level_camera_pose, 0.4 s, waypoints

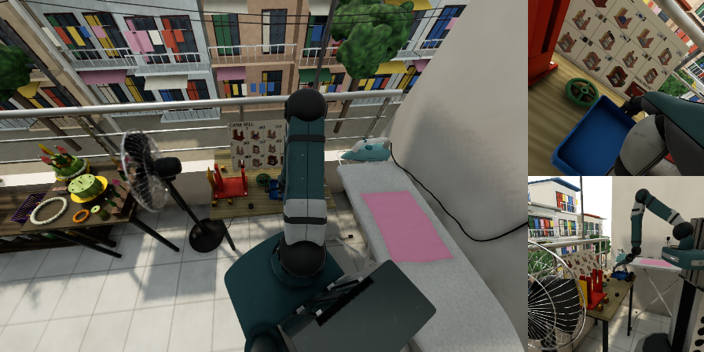R 85 813 516, -5 100 0, 9 0 100, 96, tips 15 -16 120, 21 114 119, 4 114 120. Base. Head -30 53. Camera 905, 0 80 60, 100 0 0
R521703379495600500509500600096t500500500i500500500m500500500 B500500500 E500500

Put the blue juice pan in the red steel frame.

R513682378495600500501500600096t500511503i500491503m500497501
